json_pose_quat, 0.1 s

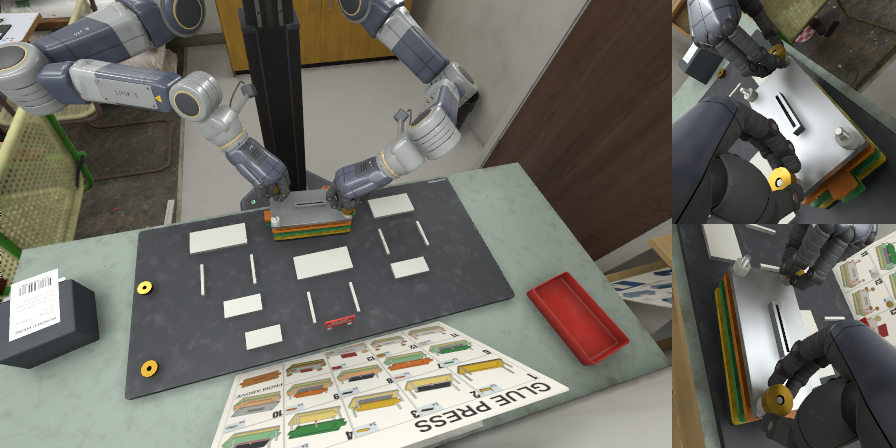R 424 -81 105, 0 0 -100, 67 74 0, 18, tips 15 28 124, 23 62 125, 6 61 125, -10 43 56, -22 42 51. L 496 75 108, 5 -7 -100, 23 97 -6, 11, tips 14 -33 123, 23 -54 122, 7 -64 126, -10 -43 56, -22 -42 51. Base. Camera 870 -79 654, -51 18 -84, 25 97 5
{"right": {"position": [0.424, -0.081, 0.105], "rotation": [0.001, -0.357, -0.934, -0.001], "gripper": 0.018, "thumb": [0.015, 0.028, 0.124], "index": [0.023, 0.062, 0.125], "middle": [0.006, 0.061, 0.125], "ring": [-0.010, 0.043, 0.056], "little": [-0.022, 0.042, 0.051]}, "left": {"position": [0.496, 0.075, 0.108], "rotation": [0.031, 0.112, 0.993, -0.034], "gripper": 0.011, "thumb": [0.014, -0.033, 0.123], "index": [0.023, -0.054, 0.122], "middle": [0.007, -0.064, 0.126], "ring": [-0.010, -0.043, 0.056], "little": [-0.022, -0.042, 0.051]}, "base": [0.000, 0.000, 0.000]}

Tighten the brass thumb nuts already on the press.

{"right": {"position": [0.423, -0.081, 0.105], "rotation": [0.001, -0.477, -0.879, 0.001], "gripper": 0.003, "thumb": [0.022, 0.057, 0.113], "index": [0.021, 0.046, 0.119], "middle": [0.006, 0.048, 0.119], "little": [-0.021, 0.041, 0.051]}, "left": {"position": [0.497, 0.075, 0.109], "rotation": [0.032, 0.144, 0.989, -0.031], "gripper": 0.001, "thumb": [0.006, -0.056, 0.113], "index": [0.022, -0.054, 0.122], "middle": [0.006, -0.048, 0.118], "ring": [-0.011, -0.043, 0.056], "little": [-0.021, -0.042, 0.051]}}
